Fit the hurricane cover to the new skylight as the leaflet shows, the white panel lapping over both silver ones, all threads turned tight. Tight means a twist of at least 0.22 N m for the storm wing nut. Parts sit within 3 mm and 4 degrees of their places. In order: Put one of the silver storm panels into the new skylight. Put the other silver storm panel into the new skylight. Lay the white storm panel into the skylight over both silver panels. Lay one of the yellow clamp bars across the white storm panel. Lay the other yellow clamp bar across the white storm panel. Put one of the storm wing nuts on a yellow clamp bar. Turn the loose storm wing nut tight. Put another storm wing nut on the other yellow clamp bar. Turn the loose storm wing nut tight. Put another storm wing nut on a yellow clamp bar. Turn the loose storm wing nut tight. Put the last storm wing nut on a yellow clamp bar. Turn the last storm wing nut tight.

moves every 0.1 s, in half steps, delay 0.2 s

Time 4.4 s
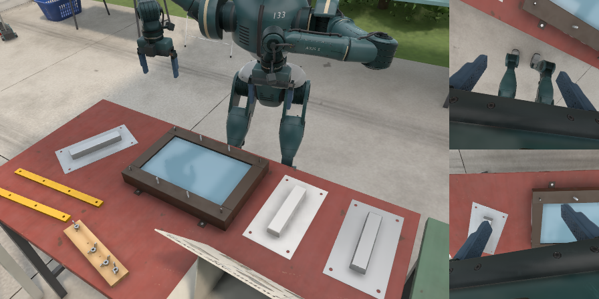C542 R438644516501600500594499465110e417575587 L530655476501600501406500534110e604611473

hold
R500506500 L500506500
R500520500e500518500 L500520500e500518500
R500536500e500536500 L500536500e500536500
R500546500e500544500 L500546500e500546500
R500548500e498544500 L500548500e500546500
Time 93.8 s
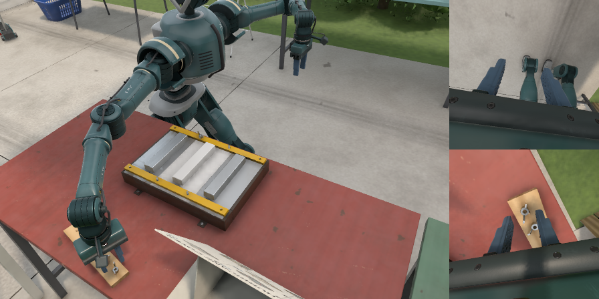C542 R419697363502600500420501440036e412637438 L570676567500600500445500417057e568632641

R500520500500502500500
R500518500
R500518500
R500512500
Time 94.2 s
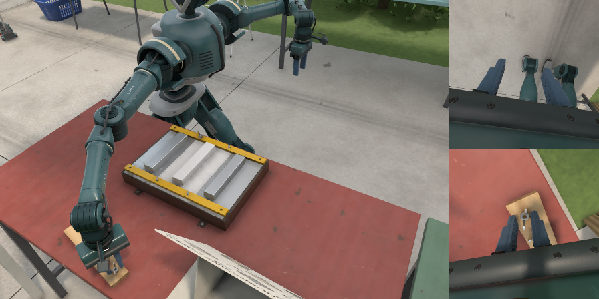C542 R419702363502600500418502442021e414639438 L570676567500600500445500417057e568632641

hold
hold
R500500500500500500479
hold
hold
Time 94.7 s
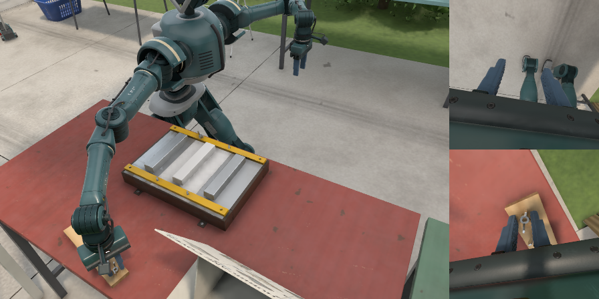C542 R419703363502600500418502442021e415639437 L570676567500600500445500417057e568632641

hold
hold
hold
R500476500
R500448500
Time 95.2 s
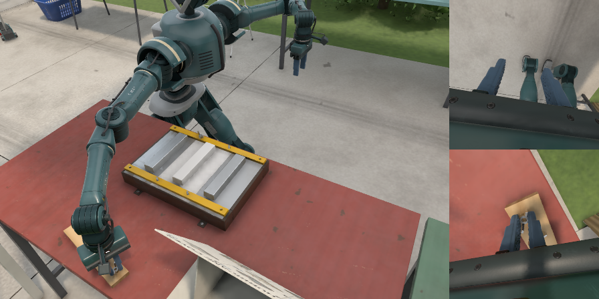C542 R419703363502600500418502442013e415639437 L570676567500600500445500417057e568632641

R502422500
R505408505
R518418523
R534438542500496500500
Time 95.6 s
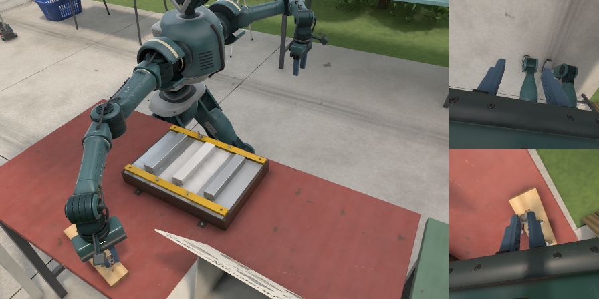C542 R419691363502600500419502442013e413636438 L570676567500600500445500417057e568632641

R549466559502494500500
R561490573502494500500
R565504582502492500500
R567506584502492498500
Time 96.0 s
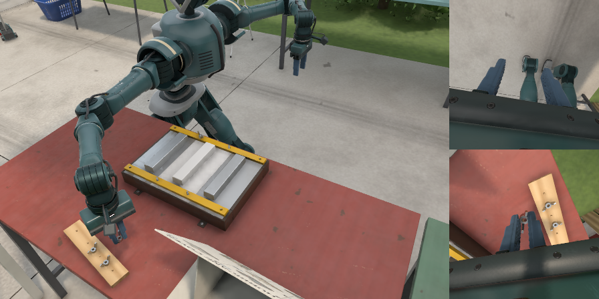C542 R429679375501600499421501439013e399634444 L570676567500600500445500417057e568632641

R567506584502494498500
R567506582502494500500e484508512 Le502500500
R567506582502492500500
R567506582502492498500
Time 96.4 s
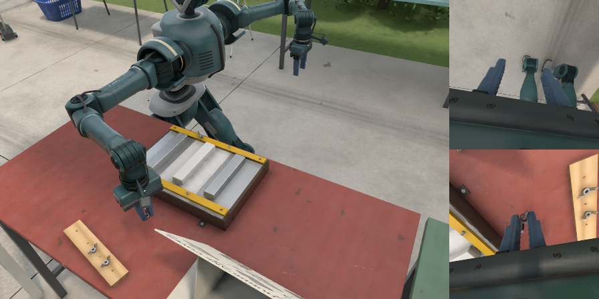C542 R443680393501600499424500435013e393635448 L570676567500600500445500417057e568632641

R567506584502492498500
R565506582502494498500
R556506568502494500500
R542504552
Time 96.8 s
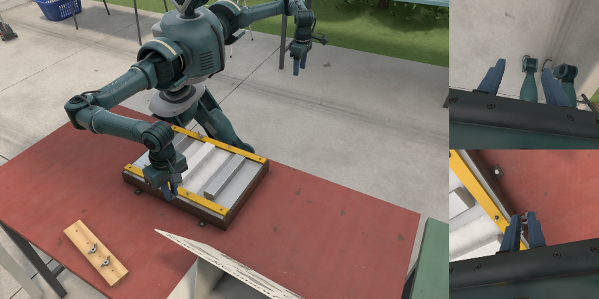C542 R458681411501600500428500431013e393635448 L570676567500600500445500417057e568632641

R524502528502498498500
R509502510502498498500
hold
hold
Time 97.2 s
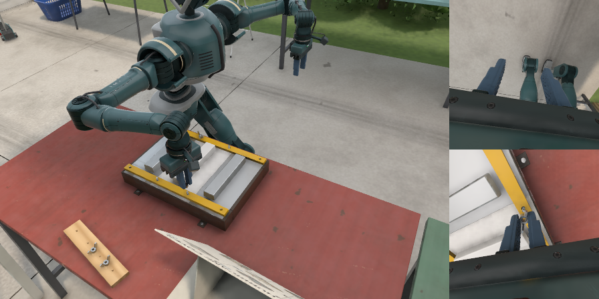C542 R463682418501600500429501429013e394635447 L570676567500600500445500417057e568632641

R500516502
R500530502
R500530500
R500524500
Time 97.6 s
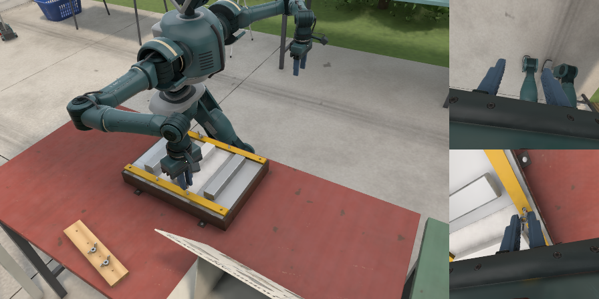C542 R463685418501600501430501429013e394635447 L570676567500600500445500417057e568632641

R500520500
R498514500500508500500
R500510500500546500500
R500504500500586500500
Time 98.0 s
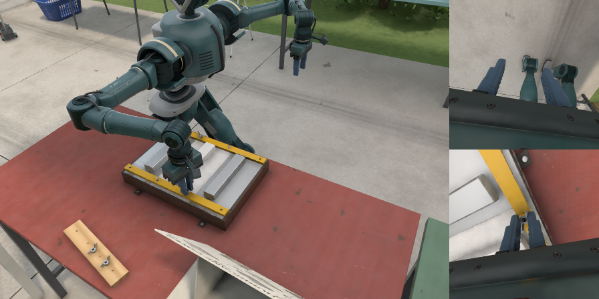C542 R463689418501600501428501431013e394635447 L570676567500600500445500417057e568632641

R500502500500604500500
R500502500500608500500
R500502502500610500500
R500502502500610500500e500506500 Le502500500
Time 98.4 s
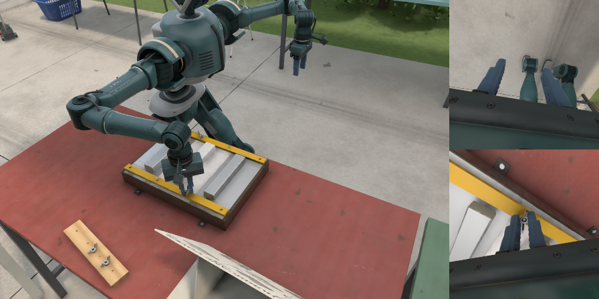C542 R463690418501600500400501495013e394634447 L570676567500600500445500417057e568632641

R500502502500610500500
R500502502502608500500
R500502502502608500500
R500502502500600500500
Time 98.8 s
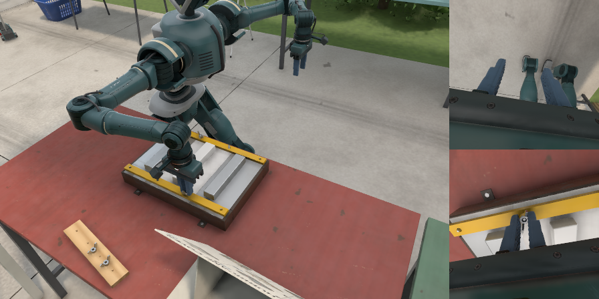C542 R463690418501600500422501562013e394635447 L570676567500600500445500417057e568632641

R500502502500564500500
hold
hold
hold
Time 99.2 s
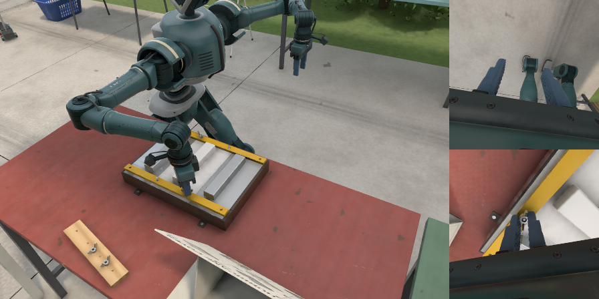C542 R463690418501600500469500595013e394635448 L570676567500600500445500417057e568632641

R500502502502500500510
R500502502502500500507
hold
hold
R502490498
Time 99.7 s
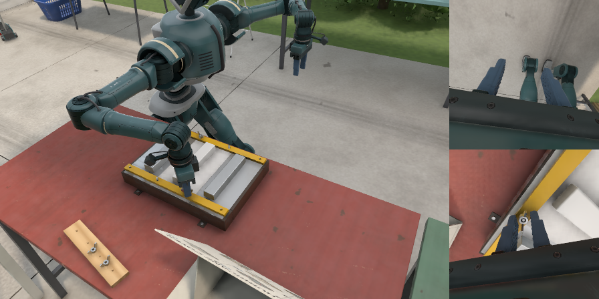C542 R463690418501600501470499595020e394635448 L570676567500600500445500417057e568632641

R502474498
R504472488
R511486469
R512504467500500500480
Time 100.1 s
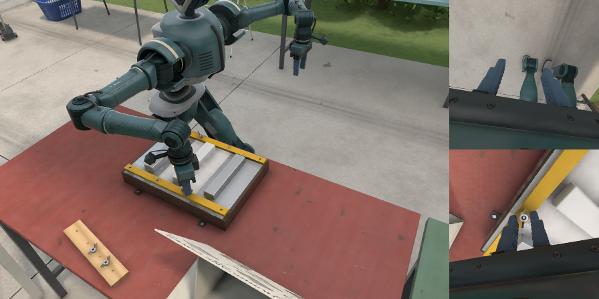C542 R463687418501600501469499595020e394635447 L570676567500600500445500417057e568632641

R505516483
R488516498500494500500
R470510507500480500500
R463502518500472500500
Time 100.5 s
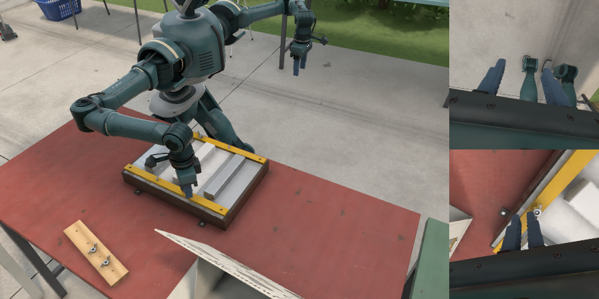C542 R465687413501600501469499595006e397635445 L570676567500600500445500417057e568632641

R470500532500470500500
R491500541500470500500
R511500544500470500500
R531500532500470500500
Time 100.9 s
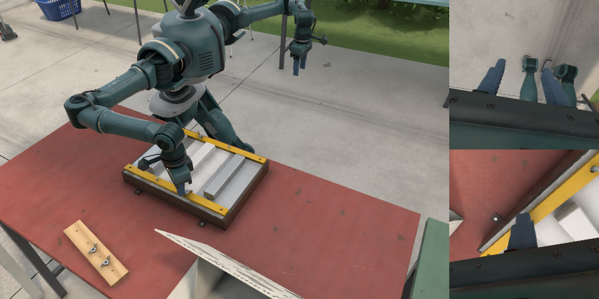C542 R459688417501600501453500588000e391634449 L570676567500600500445500417057e568632641

R544500515500468500500
R544500493500470500500
R534502469500470500500
R519502457500470498500
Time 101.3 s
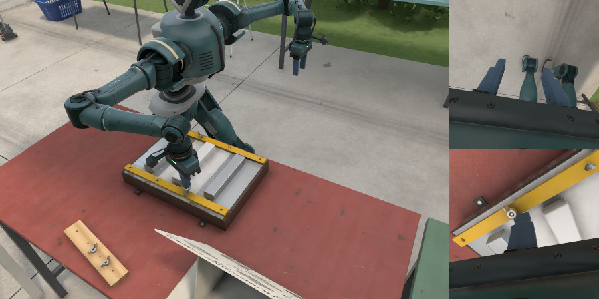C542 R465688423500600501431500573000e395634447 L570676567500600500445500417057e568632641

R495500455500470500500
R473500465500470500500
R457500479498470500500
R455500501500470500500
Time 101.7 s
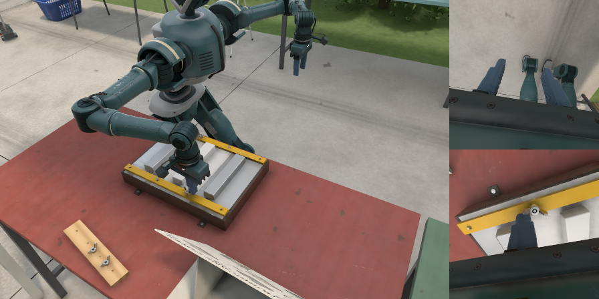C542 R468689416500600501418499558000e398635445 L570676567500600500445500417057e568632641

R462500524500472500500
R475500540500470502500
R498500546500470502500
R522500540502470500500
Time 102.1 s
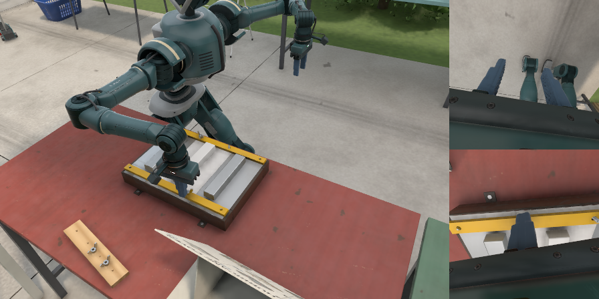C542 R460689415501600501407501538000e392634449 L570676567500600500445500417057e568632641

R540500525502470500500
R544502501502470500500
R542502481502468498500
R526500464500470498500
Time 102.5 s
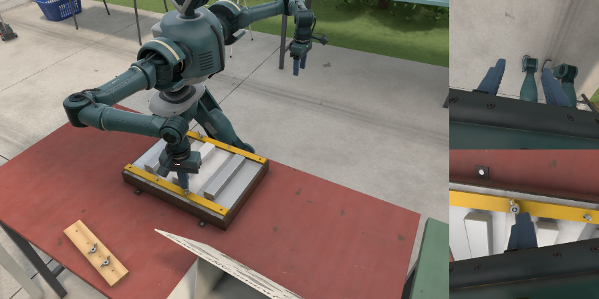C542 R462689423500600500401500516000e392634449 L569676567500600500445500417057e568632641

R503500456498470500500
R483500459498470500500
R464500472500470500500
R457500493500470500500
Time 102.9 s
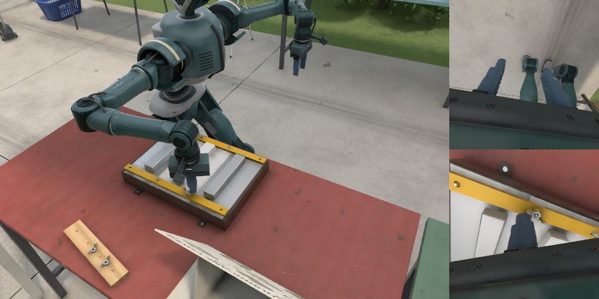C542 R468689416500600501401500489000e398635445 L570676567500600500445500417057e568632641

R452500510498472502500e461500526 Le502500500
R468500531500470500500
R491500543500470500500
R511500544500470500500
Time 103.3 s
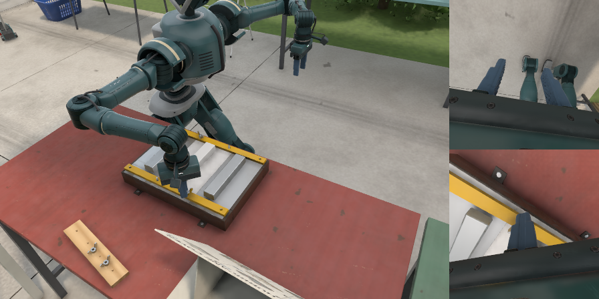C542 R459689415501600501405501467000e391634449 L570676567500600500445500417057e568632641

R533500532500470500500
R544500513502470500500
R546500491502470500500
R533500471502470498500
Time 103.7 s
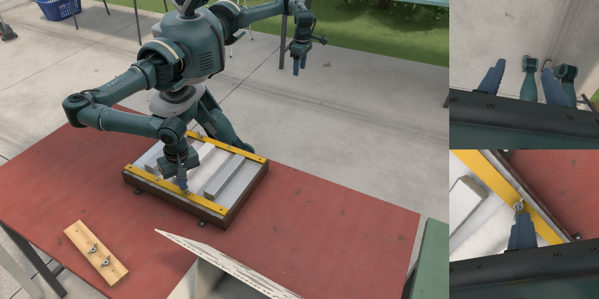C542 R461689422501600500414500449000e391634449 L569676567500600500445500417057e568632641

R517500456500470498500
R493500456498470498500
R471500467498470498500
R457500481498470500500
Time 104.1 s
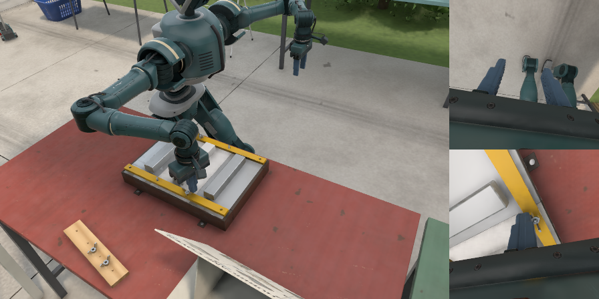C542 R468689418500600501428501431000e398635445 L570676567500600500445500417057e568632641

R455500503500470502500
R465500525500470500500
R477500541500470500500
R501500545500470500500
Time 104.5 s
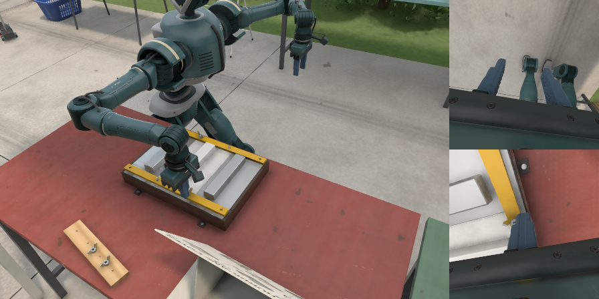C542 R462689414501600501446501416000e394634447 L570676567500600500445500417057e568632641

R526500541502470502500
R541500523502470500500
R547500500502470500500
R538494490500476500500
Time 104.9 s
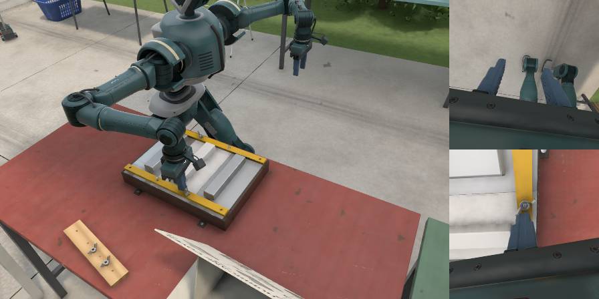C542 R461689422500600500466500406000e391634450 L569676567500600500445500417057e568632641

R522484491
R496484489500498498530
R473492479
R471498479
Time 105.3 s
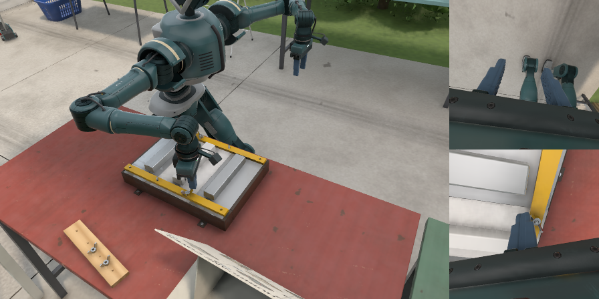C542 R468687421500600501482501402000e396634446 L570676567500600500445500417057e568632641

R484498489
R496496497
hold
hold
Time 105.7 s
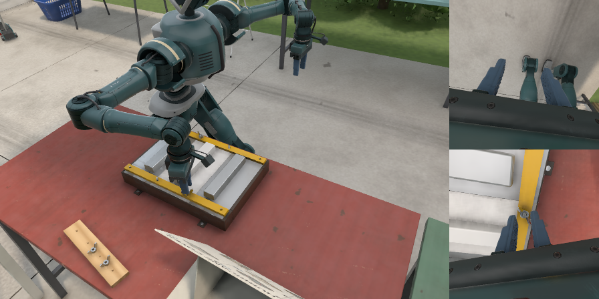C542 R463686418501600501482501402030e394634447 L570676567500600500445500417057e568632641

hold
R500510502500500500494
R500522502
R498526500
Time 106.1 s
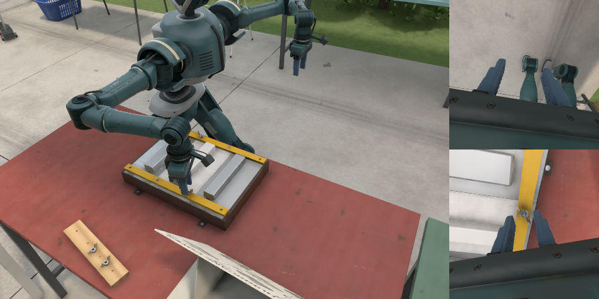C542 R464686418501600501482501402030e394634447 L570676567500600500445500417057e568632641

R500520500
R500512500
hold
hold
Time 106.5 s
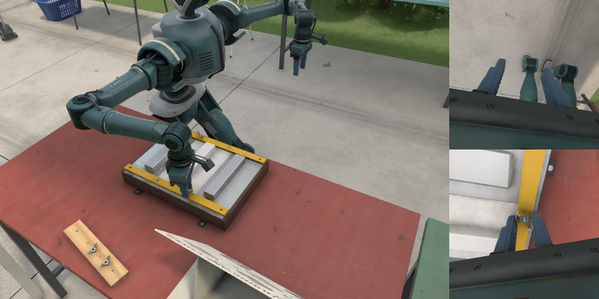C542 R463691418501600501482501402024e394634447 L570676567500600500445500417057e568632641

R500500500500500500476
hold
hold
hold
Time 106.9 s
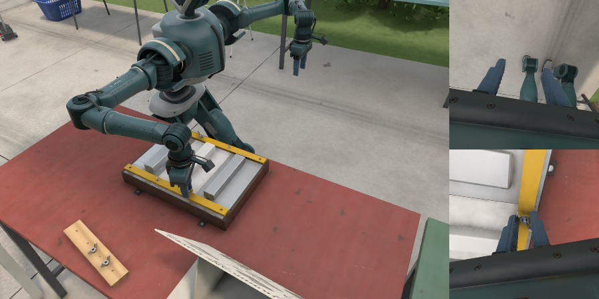C542 R463691418501600501482501402014e394634447 L570676567500600500445500417057e568632641

R500500500500508500500
R500500500500544500500
R500500500500584500500
R500500500500604500500
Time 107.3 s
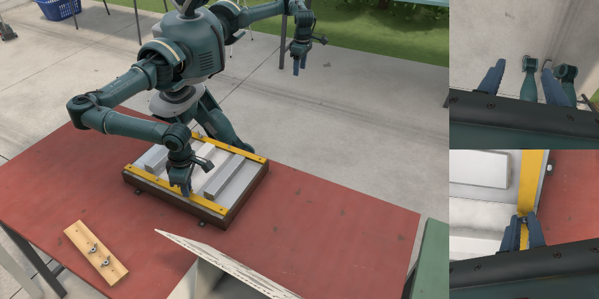C542 R463691418501600501475501403013e394634447 L570676567500600500445500417057e568632641

R500500500500608500500e500506498
R500498500500606502500
R500498500500606502500
R500498500500608500500
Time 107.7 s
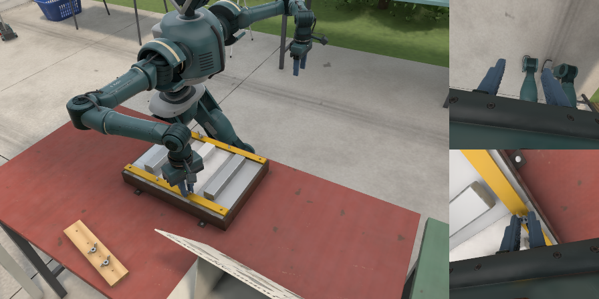C542 R463691418501600501415501447013e394634447 L570676567500600500445500417057e568632641

R500498500498604500500
R500498500500582500500
R500498500500560500500
R500498500500548500500
